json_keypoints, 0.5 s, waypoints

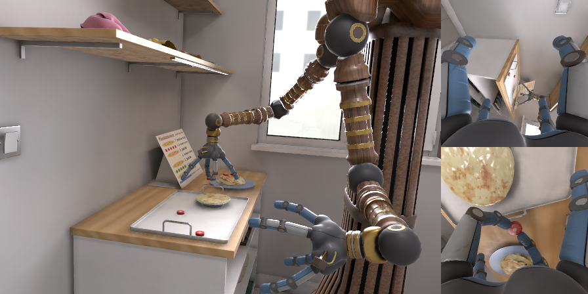R 592 -239 84, 1 1 -100, 48 -87 0, 26, tips 0 -23 162, 134 0 167, 0 23 162, -134 0 167. L 239 560 143, 92 -31 -25, 39 62 68, 195, tips 0 110 179, 110 0 179, 0 -110 179, -110 0 179. Base. Camera 213 1417 512, 20 -97 -16, -98 -21 5
{"right": {"points": [590.3, -239.6, 203.9, 580.4, -218.7, 83.9, 602.7, -259.0, 83.9], "thumb": [0.0, -22.7, 162.5], "index": [134.0, 0.0, 166.7], "middle": [-0.1, 23.1, 162.4], "ring": [-134.2, 0.0, 166.7]}, "left": {"points": [128.7, 597.2, 173.1, 281.3, 627.5, 215.6, 196.5, 493.2, 70.2], "thumb": [0.0, 109.7, 178.9], "index": [109.7, 0.0, 178.9], "middle": [-0.4, -110.0, 178.8], "ring": [-109.8, 0.0, 178.8]}, "base": [0.0, 0.0, 0.000]}

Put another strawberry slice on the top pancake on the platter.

{"right": {"points": [523.4, -425.8, 201.6, 511.9, -407.8, 81.7, 534.0, -444.1, 81.6], "thumb": [0.0, -21.3, 161.7], "index": [134.9, 0.0, 166.1], "middle": [-0.2, 21.4, 160.8], "ring": [-133.8, 0.0, 166.9]}, "left": {"points": [128.8, 596.6, 173.7, 281.4, 627.0, 216.0, 196.5, 492.8, 70.5], "middle": [0.0, -109.8, 178.8]}, "base": [0.1, 0.0, 0.000]}
